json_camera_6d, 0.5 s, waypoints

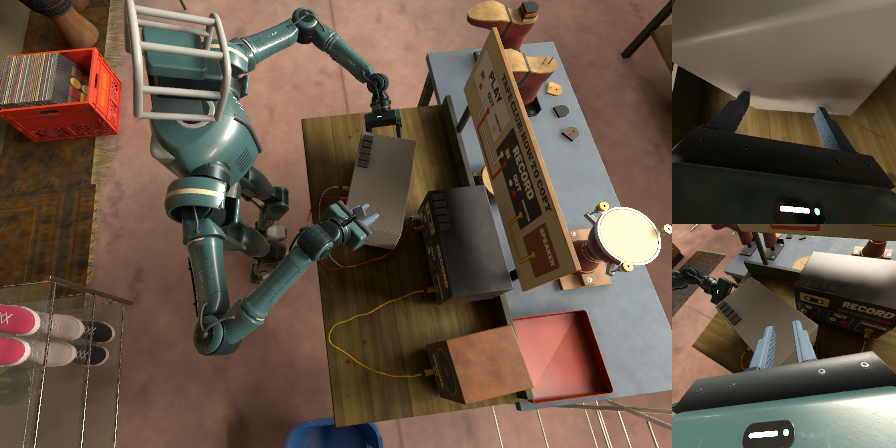R 83 -27 968, 61 -32 73, 67 70 -25, 25. L 172 -261 1313, 18 93 32, -86 -1 50, 90. Base. Camera 1215, 0 -35 -94
{"right": {"position": [0.083, -0.027, 0.968], "rotation": [0.427, -0.638, -0.640, 0.668, 0.700, -0.253], "gripper": 0.025}, "left": {"position": [0.172, -0.261, 1.313], "rotation": [-0.470, 0.363, -0.804, -0.865, -0.008, 0.502], "gripper": 0.090}, "base": [0.000, 0.000, 0.000]}

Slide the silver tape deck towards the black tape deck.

{"right": {"position": [0.083, -0.026, 0.968], "rotation": [0.427, -0.638, -0.641, 0.668, 0.701, -0.252], "gripper": 0.025}, "left": {"position": [0.171, -0.261, 1.313], "rotation": [-0.474, 0.351, -0.807, -0.865, -0.013, 0.502], "gripper": 0.090}, "base": [0.000, 0.000, 0.000]}
